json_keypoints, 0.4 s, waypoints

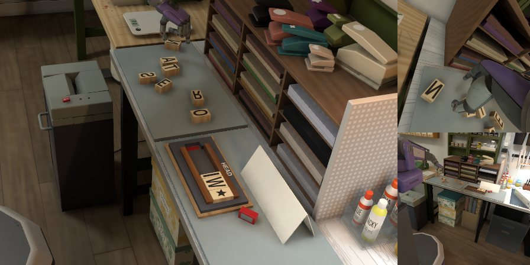R 800 79 829, 1 1 -100, 77 -64 1, 34, tips 16 11 122, 15 83 123, 7 36 87, -9 32 78, -18 32 70. Base. Camera 75 -1214 1613, 43 66 -61, 87 -49 8
{"arm": {"points": [798.7, 78.3, 948.7, 779.6, 96.5, 828.5, 821.1, 61.7, 828.9], "thumb": [15.5, 10.7, 122.4], "index": [15.3, 83.5, 122.9], "middle": [6.7, 36.3, 86.6], "ring": [-8.6, 31.8, 77.9], "little": [-18.4, 32.3, 70.2]}, "base": [0.0, 0.0, 0.000]}

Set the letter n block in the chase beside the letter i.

{"arm": {"points": [819.6, 133.3, 938.7, 799.3, 151.0, 818.7, 839.0, 114.5, 818.7], "thumb": [15.6, 11.4, 122.4], "index": [15.2, 83.6, 122.9], "middle": [6.7, 36.3, 86.7], "ring": [-8.6, 31.7, 77.5], "little": [-18.1, 32.5, 70.7]}, "base": [-0.2, 0.0, 0.000]}
